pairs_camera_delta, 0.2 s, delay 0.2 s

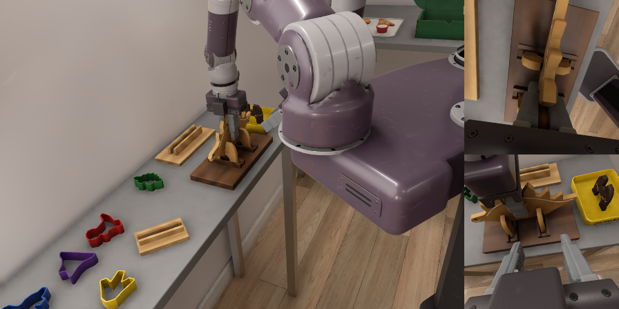R 104 -90 1050, -58 43 69, 46 -52 71, 56. L -4 -56 1092, 11 83 55, 88 17 -44, 15. Base. Camera 630, -10 -83 -54

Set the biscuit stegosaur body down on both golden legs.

R: position x=+0 y=+0 z=+0 | L: position x=+0 y=+2 z=+1 rotation rx=-0.1 ry=+0.1 rz=-0.1 grip=+14 | base forward=+0 left=+0 turn_left=+0.0
